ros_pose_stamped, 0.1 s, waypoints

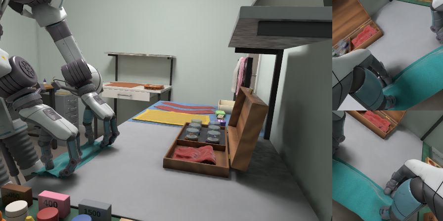R 350 -287 802, -8 2 -100, 99 -12 -8, 28, tips 21 34 153, 30 83 154, 5 82 154. L 389 -86 803, -8 1 -100, -97 24 8, 29, tips 21 -34 153, 30 -83 155, 6 -83 154. Camera 648 -844 1096, -3 98 -22, 100 5 6
right_pose: {position: {x: 0.3504, y: -0.2867, z: 0.8019}, orientation: {x: -0.750, y: -0.661, z: 0.026, w: 0.033}}
right_gripper: {position: 0.0283}
right_thumb: {thumb_x: 0.0215, thumb_y: 0.0335, thumb_z: 0.1533}
right_index: {index_x: 0.0298, index_y: 0.0826, index_z: 0.1541}
right_middle: {middle_x: 0.0054, middle_y: 0.0819, middle_z: 0.1540}
left_pose: {position: {x: 0.3887, y: -0.0862, z: 0.8026}, orientation: {x: 0.615, y: -0.788, z: -0.030, w: 0.030}}
left_gripper: {position: 0.0286}
left_thumb: {thumb_x: 0.0213, thumb_y: -0.0336, thumb_z: 0.1531}
left_index: {index_x: 0.0304, index_y: -0.0825, index_z: 0.1548}
left_middle: {middle_x: 0.0058, middle_y: -0.0826, middle_z: 0.1543}

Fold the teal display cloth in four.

right_pose: {position: {x: 0.3355, y: -0.2849, z: 0.7989}, orientation: {x: -0.749, y: -0.661, z: 0.027, w: 0.034}}
right_gripper: {position: 0.0289}
right_thumb: {thumb_x: 0.0218, thumb_y: 0.0332, thumb_z: 0.1534}
right_index: {index_x: 0.0295, index_y: 0.0823, index_z: 0.1540}
right_middle: {middle_x: 0.0053, middle_y: 0.0820, middle_z: 0.1540}
left_pose: {position: {x: 0.3746, y: -0.0838, z: 0.7986}, orientation: {x: 0.614, y: -0.788, z: -0.032, w: 0.030}}
left_gripper: {position: 0.0289}
left_thumb: {thumb_x: 0.0214, thumb_y: -0.0335, thumb_z: 0.1532}
left_index: {index_x: 0.0299, index_y: -0.0827, index_z: 0.1551}
left_middle: {middle_x: 0.0051, middle_y: -0.0826, middle_z: 0.1542}
